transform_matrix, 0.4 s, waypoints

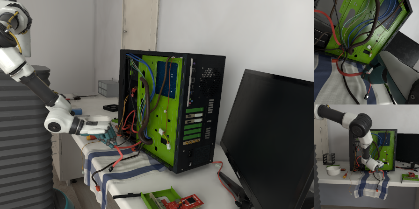R 302 -602 833, 56 -11 -82, 76 -34 56, 0, tips 16 38 126, 17 53 126, 6 45 63, -10 43 56, -22 42 51. Camera -17 -1414 1188, 52 83 -21, 85 -52 6
matrix: 0.344 0.757 0.555 0.302 0.933 -0.341 -0.115 -0.602 0.102 0.558 -0.824 0.833; gripper: 0.000; thumb: 0.016 0.038 0.126; index: 0.017 0.053 0.126; middle: 0.006 0.045 0.063; ring: -0.010 0.043 0.056; little: -0.022 0.042 0.051

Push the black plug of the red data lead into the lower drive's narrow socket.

matrix: 0.304 0.775 0.554 0.308 0.948 -0.302 -0.098 -0.613 0.091 0.555 -0.827 0.833; thumb: 0.016 0.055 0.120; index: 0.019 0.038 0.121; ring: -0.011 0.043 0.056
